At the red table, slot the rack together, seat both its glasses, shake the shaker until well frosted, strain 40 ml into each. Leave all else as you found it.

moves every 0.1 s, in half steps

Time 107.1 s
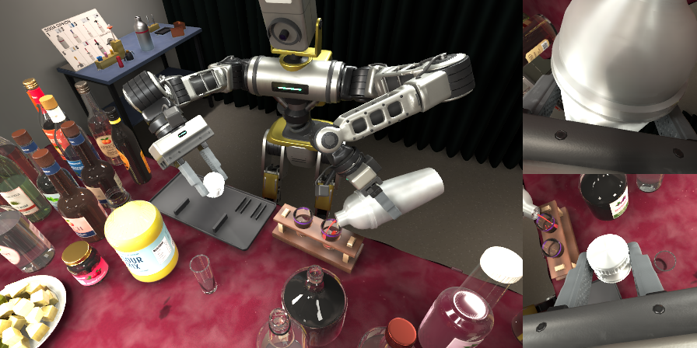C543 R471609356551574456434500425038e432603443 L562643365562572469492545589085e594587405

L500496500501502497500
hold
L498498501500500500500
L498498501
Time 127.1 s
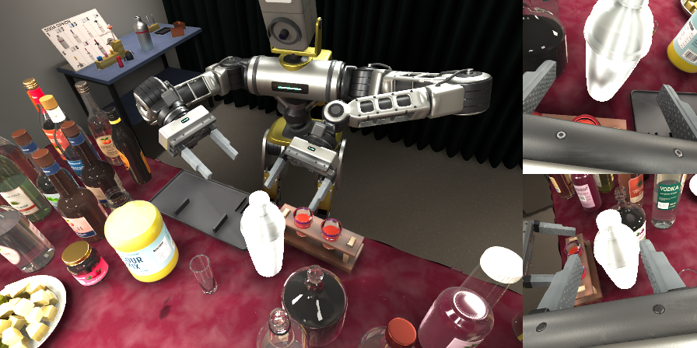C543 R475605367566546441434500425062e413619455 L506631367444548432423500564110e609598406

hold
hold
hold
hold
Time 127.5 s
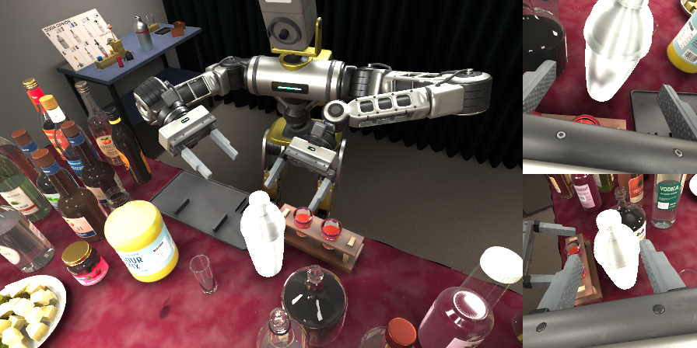C543 R475605367566546441434500425062e413619455 L506631367444548432423500564110e609598406

hold
hold
hold
hold
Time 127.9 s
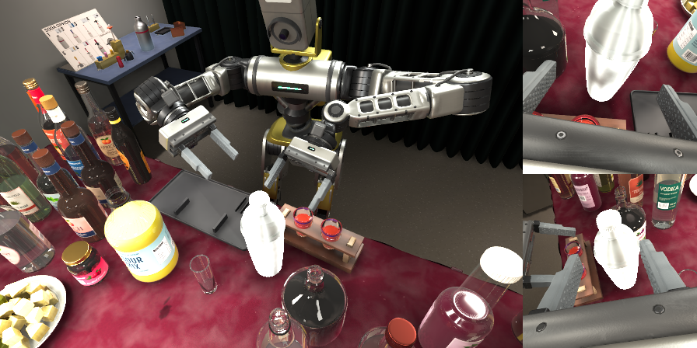C543 R475605367566546441434500425062e413619455 L506631367444548432423500564110e609598406

hold
hold
hold
hold
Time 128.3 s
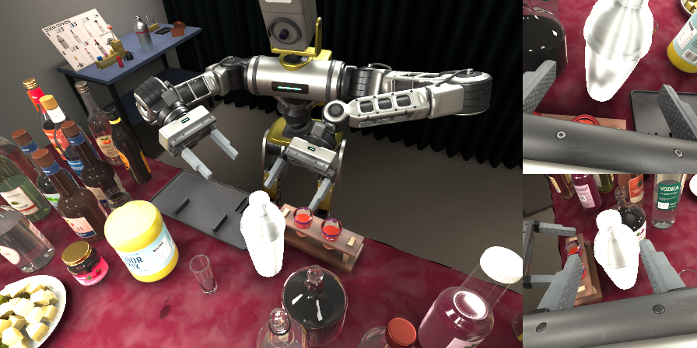C543 R475605367566546441434500425062e413619455 L506631367444548432423500564110e609598406

hold
hold
hold
hold
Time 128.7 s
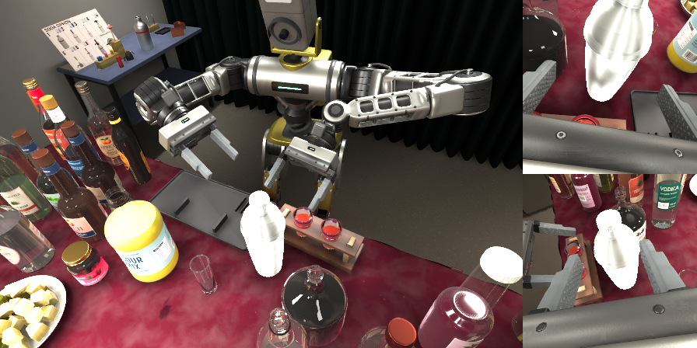C543 R475605367566546441434500425062e413619455 L506631367444548432423500564110e609598406

done
